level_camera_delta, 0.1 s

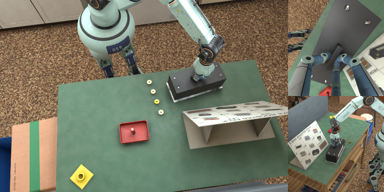R 241 974 515, 0 100 1, 28 1 -96, 7, tips 0 -22 146, 6 4 146, -4 4 145. Base. Camera 1097, -3 92 39, 100 3 0

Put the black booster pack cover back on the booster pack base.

R500502500500500500515t500525486i471483473m528483474 B500500500
